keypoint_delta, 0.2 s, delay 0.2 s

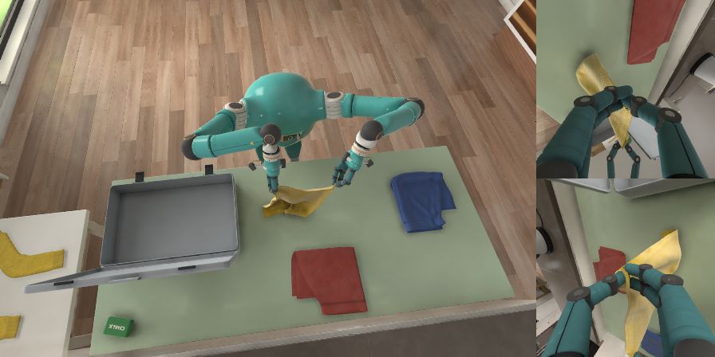R 25 940 380, 6 88 -48, -11 48 87, 0, tips 0 -6 142, 12 6 144, -12 9 145. L 273 951 412, -35 80 -49, 11 -49 -87, 0, tips 0 3 142, 12 1 142, -12 -9 146. Base. Camera 1269, 0 91 42, 100 0 0

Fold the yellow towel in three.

R506463489504481476504486474t500520488i500486493m500483492 L509469489502483480502487477t500482489i500509495m500521490 B500500500
